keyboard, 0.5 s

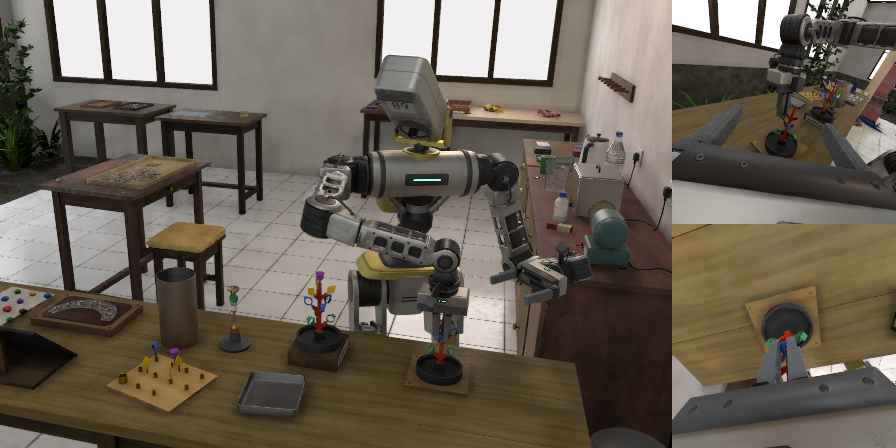R 261 720 1302, 5 99 10, -97 2 26, 10. L 432 632 1373, -90 9 -43, -43 0 90, 110. Base. Camera 1649, 1 33 94, 100 -2 0

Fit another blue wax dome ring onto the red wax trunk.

R> d2 f11 w12 k2 x2
